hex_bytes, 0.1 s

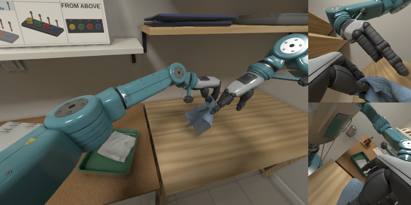R 267 256 283, -5 100 -1, -97 -5 -23, 72, tips 15 -12 123, 15 106 123, 6 44 74. L 248 259 358, 49 87 12, -84 50 -19, 0, tips 16 -38 126, 21 -53 126, 5 -49 126. Base. Head -12 38. Camera 552, 0 62 79, 100 0 0

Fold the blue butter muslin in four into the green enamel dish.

80B7DB80A7F383483C6FA8008487FE8007B67FF80080080080781A7F37E480781CFFF800800800800800800800800800800800800800800
